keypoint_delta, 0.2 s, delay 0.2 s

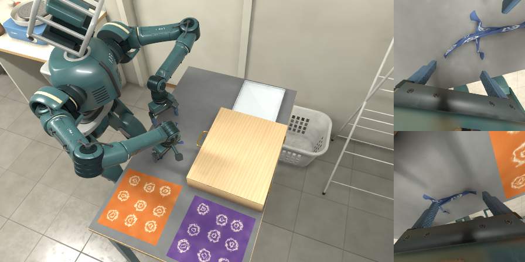R -183 1039 695, -21 95 23, -68 2 -73, 104. L -190 1041 871, 6 100 -7, -78 0 -62, 104. Base. Camera 1091, -4 79 61, 100 5 0

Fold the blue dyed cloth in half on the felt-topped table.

R507503498508499498488495519 L497500498503500497497500504 B500500500
